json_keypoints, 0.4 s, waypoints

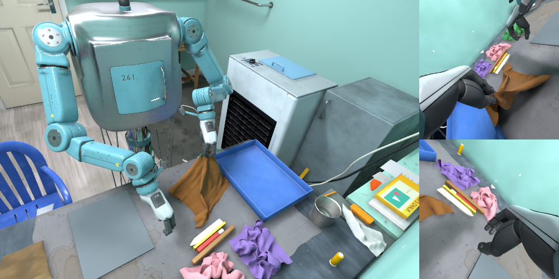R 538 -97 89, 0 0 -100, 99 14 0, 32, tips 15 23 124, 21 70 125, 4 70 125. L 380 156 167, 0 0 -100, -99 14 1, 0, tips 13 -41 124, 22 -51 126, 4 -53 124. Base. Camera 945 -253 814, -62 46 -64, 53 84 9
{"right": {"points": [538.7, -97.5, 209.4, 512.6, -100.7, 89.4, 564.1, -93.6, 89.3], "thumb": [15.1, 23.4, 124.2], "index": [21.2, 70.3, 125.3], "middle": [4.3, 70.5, 125.2]}, "left": {"points": [381.0, 155.5, 287.1, 370.5, 157.3, 167.2, 390.3, 154.4, 167.1], "thumb": [13.4, -41.1, 124.3], "index": [22.2, -51.0, 125.9], "middle": [4.4, -53.3, 123.7]}, "base": [0.0, 0.0, 0.000]}

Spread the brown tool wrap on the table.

{"right": {"points": [538.5, -97.4, 209.3, 512.3, -100.7, 89.4, 564.0, -93.5, 89.2], "thumb": [15.0, 22.6, 124.5], "index": [21.2, 71.0, 125.4], "middle": [4.4, 70.7, 125.6]}, "left": {"points": [383.0, 157.6, 292.9, 373.2, 159.3, 172.9, 393.0, 156.4, 172.9], "thumb": [18.7, -67.9, 111.6], "index": [18.5, -30.0, 115.9], "middle": [4.9, -49.2, 121.2]}, "base": [-0.2, 0.0, 0.000]}
